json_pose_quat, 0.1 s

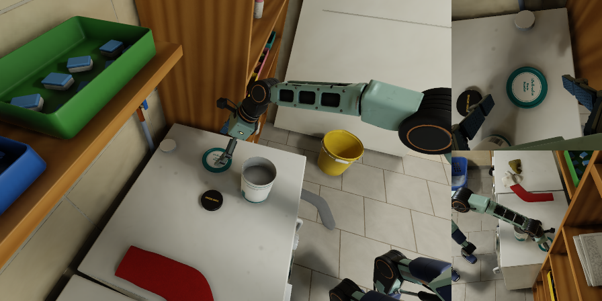R 699 420 68, 24 37 -90, 84 -54 0, 138. Camera 218 646 712, 56 -29 -78, -45 -89 1
{"arm": {"position": [0.699, 0.420, 0.068], "rotation": [0.108, -0.854, -0.468, -0.199], "gripper": 0.138}}

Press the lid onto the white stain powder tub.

{"arm": {"rotation": [0.107, -0.854, -0.468, -0.201]}}
